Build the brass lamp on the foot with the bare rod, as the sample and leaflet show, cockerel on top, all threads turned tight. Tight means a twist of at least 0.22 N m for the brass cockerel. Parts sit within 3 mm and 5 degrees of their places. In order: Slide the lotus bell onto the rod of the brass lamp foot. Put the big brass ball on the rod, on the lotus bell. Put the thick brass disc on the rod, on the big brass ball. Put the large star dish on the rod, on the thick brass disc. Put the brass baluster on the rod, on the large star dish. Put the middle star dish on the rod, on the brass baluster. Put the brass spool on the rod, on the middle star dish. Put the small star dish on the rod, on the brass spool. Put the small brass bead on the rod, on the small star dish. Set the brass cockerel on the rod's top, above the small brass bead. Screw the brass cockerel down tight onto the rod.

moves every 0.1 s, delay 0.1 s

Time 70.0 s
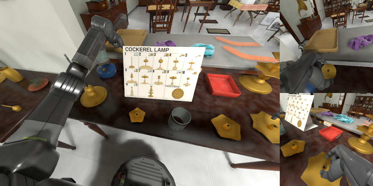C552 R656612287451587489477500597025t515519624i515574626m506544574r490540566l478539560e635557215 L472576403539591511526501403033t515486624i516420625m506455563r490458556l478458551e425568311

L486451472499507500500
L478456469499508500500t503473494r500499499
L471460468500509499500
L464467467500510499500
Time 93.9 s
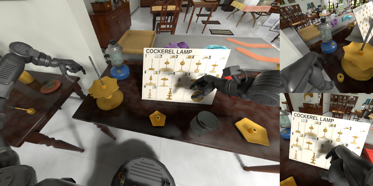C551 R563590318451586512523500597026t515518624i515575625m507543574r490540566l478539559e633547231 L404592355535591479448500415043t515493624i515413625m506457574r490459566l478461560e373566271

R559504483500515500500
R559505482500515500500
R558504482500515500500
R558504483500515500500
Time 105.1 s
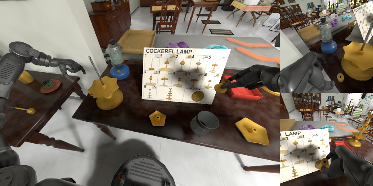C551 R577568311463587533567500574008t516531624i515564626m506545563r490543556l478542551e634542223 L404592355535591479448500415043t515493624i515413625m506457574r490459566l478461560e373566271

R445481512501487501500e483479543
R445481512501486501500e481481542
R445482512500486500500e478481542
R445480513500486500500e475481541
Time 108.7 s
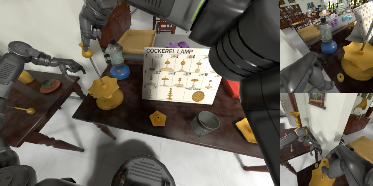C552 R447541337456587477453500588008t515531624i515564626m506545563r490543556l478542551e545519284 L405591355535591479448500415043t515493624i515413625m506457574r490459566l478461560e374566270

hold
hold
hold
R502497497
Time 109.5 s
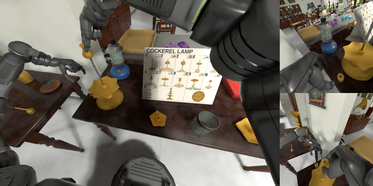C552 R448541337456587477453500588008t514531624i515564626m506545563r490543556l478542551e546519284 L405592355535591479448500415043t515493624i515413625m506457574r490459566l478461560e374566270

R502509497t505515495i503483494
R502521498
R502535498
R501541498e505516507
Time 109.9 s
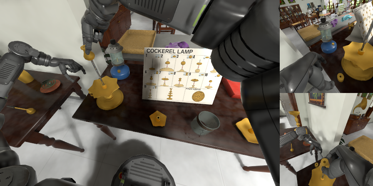C552 R448545337456587477453499588008t514531624i516564626m506545563r490543556l478542551e547521285 L405591355535591479448500415043t515493624i515413625m506457574r490459566l478461560e374566270

R501547497e505517507
R501548496e505520507
R501548496
R500545496e502529508
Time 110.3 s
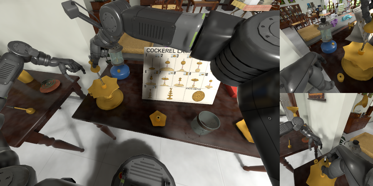C552 R448560337456587477453499588008t516532623i516565626m506545563r490543556l478542551e551527287 L405591354535591479448500415043t515493624i515413625m506457574r490459566l478461560e374566270

R501539497e501528507
R500531497t502513497e499526506
R501521497e498520504
R501514496e498517503
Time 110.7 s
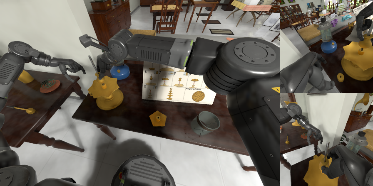C552 R448578337456587477453499588008t516532623i516565626m506545563r490543556l478542551e552537290 L405591355535591479448500415043t515493624i515413625m506457574r490459566l478461560e374566270

R501506496
hold
R500500497
hold
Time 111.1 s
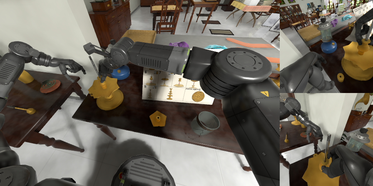C552 R448582337456587477453500588007t516533624i516566626m506545563r490543556l478542551e553541291 L405592355535591479448500415043t515493624i515413625m506457574r490459566l478461560e374566270

hold
Rt501507498i500490497
Rt500501500i500499500
R500499497t500499500i500501500
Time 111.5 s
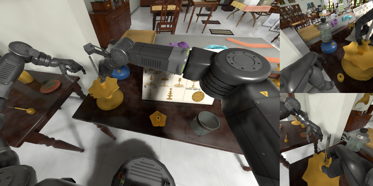C552 R448582337456587477453500588008t516533624i516566626m506545563r490543556l478542551e553541291 L405592355535591479448500415043t515493624i515413625m506457574r490459566l478461560e374566270

Rt500498500i501501500
Rt501498500i501501500
R501499498t501497500i501501500
Rt500490500i500507499m500499504r500499504l500499503
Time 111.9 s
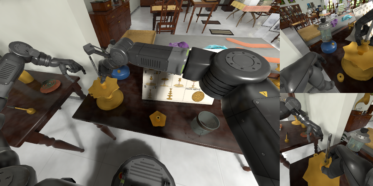C551 R448582337456587477453500588011t515531624i516569626m506545563r490543556l478542551e552541291 L405592355535591479448500415043t515493624i515413625m506457574r490459566l478461560e374566271

Rt500490500i500509499m500498507
Rt499492500i499506499m500498507r500498507l501498506
Ri499500500m500500506
R504494501m500501505r500501503l500500503
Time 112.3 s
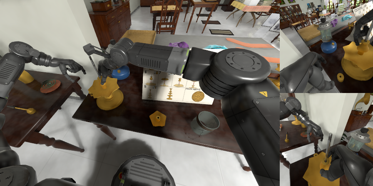C551 R448583337456587477453500588024t515521624i516577625m506543569r490541560l478540555e552541291 L405592355535591479448500415043t515493624i515413625m506457574r490459566l478461560e374566271

R508487503r500500502l500500502
R517480508i500499500r500500502
R527477512
R539479511r500499501l501500501
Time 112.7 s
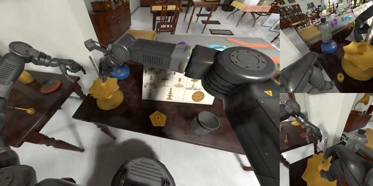C551 R450580338456587477453500588025t515519624i515575625m506543574r490541564l478540558e554540291 L405592355535591479448500415043t515493624i515413625m506457574r490459566l478461560e374566271

R550486503500499500500r500499501e539498497
R556494492e549499494
R559500486500498500500e555502489
R557504482e555505485
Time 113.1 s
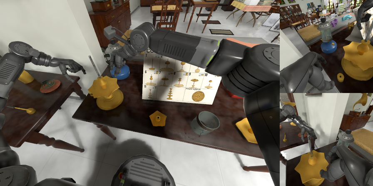C552 R468573340456587477452500588025t515519624i515575625m506543574r490540566l479539559e570539289 L405592355535591479448500415043t515493624i515413625m506457574r490459566l478461560e374566271

R558506480499498500500e554509482
R557508479499498500500e550510480
R557508480499497500500e549511476
R557509480e545511474
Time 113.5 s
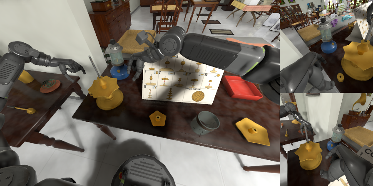C552 R490575333456587476451499587025t515519624i515575625m506543574r490540566l479539559e591541282 L405591355535591479448500415043t515493624i515413625m506457574r490459566l478461560e373566271

R558509480500498500500e543512471
R558509480500498500500
R558510481500498500500
R557510482499498499500
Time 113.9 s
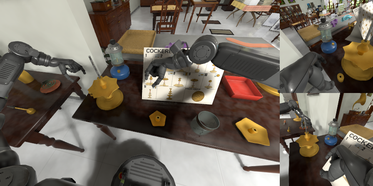C551 R512579326457587475449499586025t515519624i515575625m506543574r490540566l479539559e609546270 L405591355535591479448500415043t515493624i515413625m506457574r490459566l478461560e373566271

R557510482499498499500
R557510481499497500500e529511461
R556511481e526509460
R557511482500498500500e523508460
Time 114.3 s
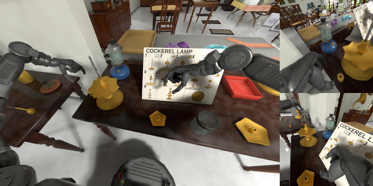C551 R534584319458587473446500584025t515519624i515575625m506543574r490540566l479539559e622552255 L404592355535591479448500415043t515493624i515413625m506457574r490459566l478461560e373566271

R557511482500498500500e519509461
R557511481e517508460
R557511481500498500500e514506462
R557512481e511505465
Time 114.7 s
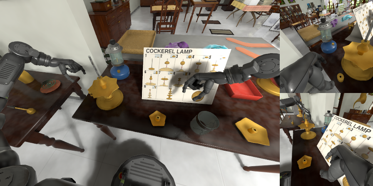C551 R556588312458587473444499583025t515519624i515575625m506543574r490540566l479539559e630555239 L404592355535591479448500415043t515493624i515413625m506457574r490459566l478461560e373566271

R557512481500498500500e509503467
R556512480499498500500
R555512479
R556512479500498499500
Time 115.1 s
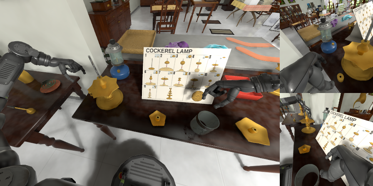C552 R578593305459587472443499582025t515519624i515575625m506543574r490540566l479539559e634556225 L404591355535591479448500415043t515493624i515413625m506457574r490459566l478461560e373566271

R556512478
R554513478500498500500
R554514478
R554515478500498500500
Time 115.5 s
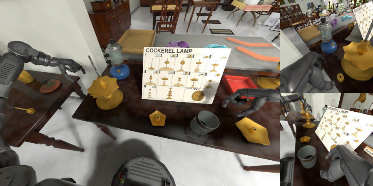C552 R600598297459587471441499581025t515519624i515575625m506543574r490540566l479539559e635557216 L404591355535591479448500415043t515493624i515413625m506457574r490459566l478461560e373566271

R554516477
R550517478499498499500
R547518479e500500501
R537518483
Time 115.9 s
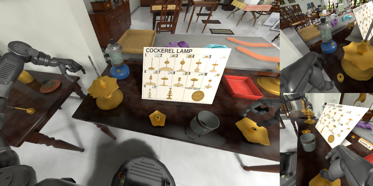C552 R621604288460587470440499580025t515519624i515575625m506543574r490540566l479539559e636557212 L404591355535591479448500415043t515493624i515413625m506457574r490459566l478461560e373566271

R525518489500499500500
R513515493
hold
R501501499
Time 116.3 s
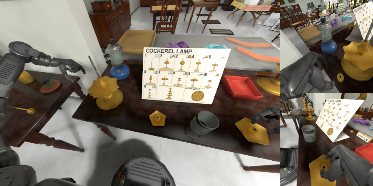C551 R632612284460586469439500579025t515519624i515575625m506543574r490540566l479539559e635559213 L404591355535591479448500415043t515493624i515413625m506457574r490459566l478461560e373566271

hold
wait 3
R499499500
R498499500
hold
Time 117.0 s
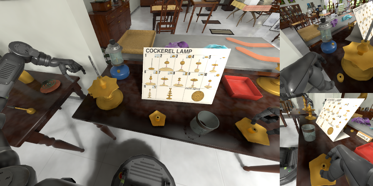C551 R632612284460586469438500579025t515519624i515575625m506543574r490540566l479539559e635559214 L404591355535591479448500415043t515493624i515413625m506457574r490459566l478461560e373566271

R499499500
hold
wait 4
R499508498
R499516498
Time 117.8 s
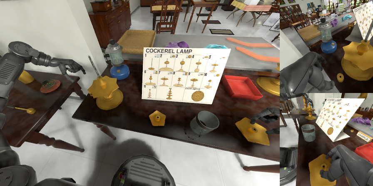C551 R632612284460587469438500579025t515519624i515575625m506543574r490540566l479539559e635559214 L404591355535591479448500415043t515493624i515413625m506457574r490459566l478461560e373566271

R499520498
R499517499
R500510499
R500504499
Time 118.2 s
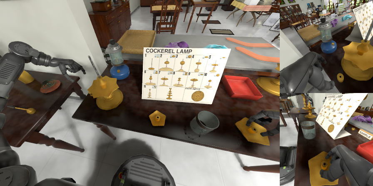C551 R632619284460586469438500579025t515519624i515575625m506543574r490540566l479539559e635561215 L404591355535591479448500415043t515493624i515413625m506457574r490459566l478461560e373566271

hold
hold
Rt500505500i500495500
hold
Ri500495500
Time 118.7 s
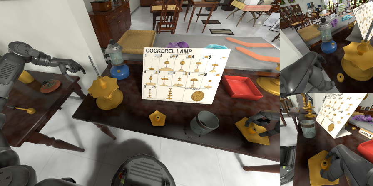C551 R632621283460586469439500579023t515520624i515574625m506543574r490540566l479539559e635561215 L404591355535591479448500415043t515493624i515413625m506457574r490459566l478461560e373566271

Rt500504500i500495500
Rt500504500i500495500
Rt500504500i500495500
Rt500504500i500495500
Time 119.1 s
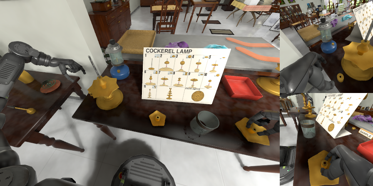C551 R632621283460586469438500579015t515526624i515568625m506543574r490540566l479539559e635561215 L404591355535591479448500415043t515493624i515413625m506457574r490459566l478461560e373566271

Rt500504500i500495500
Rt500504500i499500500
Rt500504499i500495499
Rt501511497i502487496m500500497r500501498l500500498
Rt502518494i504480493r500500497
Rt502519494i504480493m500500497l501500497
